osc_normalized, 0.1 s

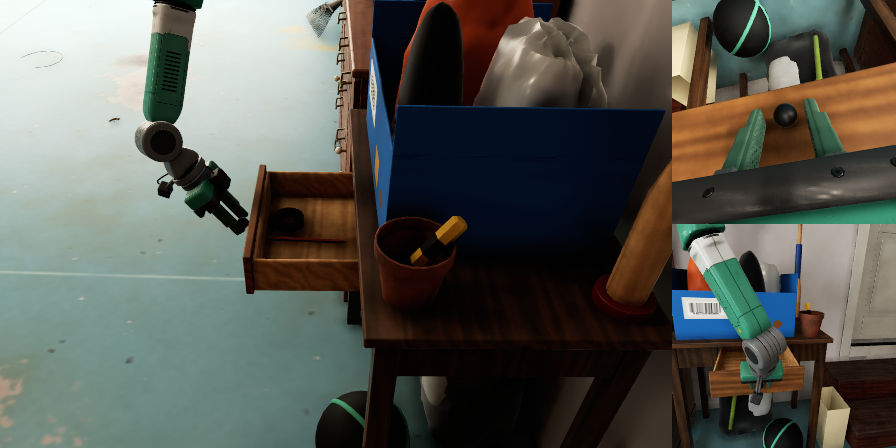R -86 140 42, 0 -58 -81, 100 0 0, 40. Base. Camera -975 -29 729, 79 -2 -61, -1 -100 2

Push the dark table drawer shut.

[-0.002, -0.097, -0.001, 0.000, 0.000, 0.000, 0.27, 0.000, 0.000, 0.000]
